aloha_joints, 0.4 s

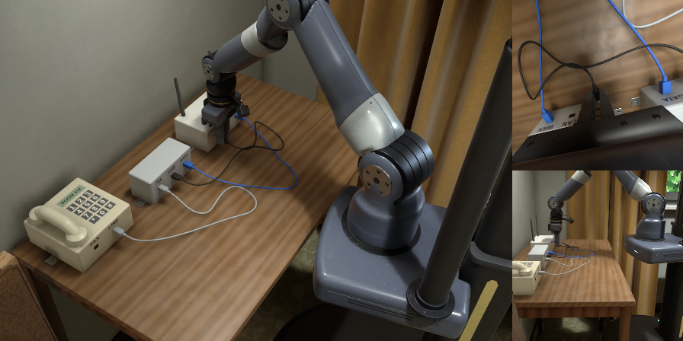R joints 27 54 80 0 46 -14, 504 -226 837, 0 0 -100, 23 97 0, 11. Torso joints 523. Camera 64 867 1842, 22 -69 -69, -95 -32 2
[0.471, 0.944, 1.394, 0.001, 0.806, -0.240, 0.10, 0.523]

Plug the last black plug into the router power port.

[0.469, 0.952, 1.385, 0.000, 0.806, -0.235, 0.02, 0.523]
